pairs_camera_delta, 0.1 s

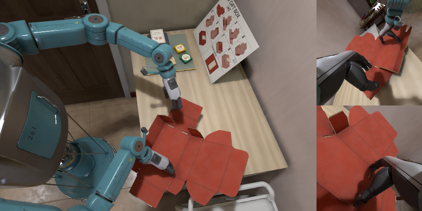R 9 263 832, 1 46 89, 90 39 -21, 96, tips 15 -12 123, 21 104 125, 4 106 125. L 57 -16 832, 0 46 89, -51 -76 40, 48, tips 15 -16 124, 21 -78 126, 4 -78 125. Base. Camera 1704, 1 -45 -89

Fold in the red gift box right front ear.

R: position x=+0 y=+0 z=+0 grip=-1 thumb thumb_x=+0 thumb_y=+0 thumb_z=+0 index index_x=+0 index_y=+2 index_z=+0 middle middle_x=+0 middle_y=+0 middle_z=+0 | L: position x=+6 y=+7 z=-7 rotation rx=+0.0 ry=+1.7 rz=+3.1 thumb thumb_x=+0 thumb_y=+0 thumb_z=+0 index index_x=+0 index_y=+0 index_z=+0 middle middle_x=+0 middle_y=-1 middle_z=+0 | base forward=+0 left=+0 turn_left=+0.0
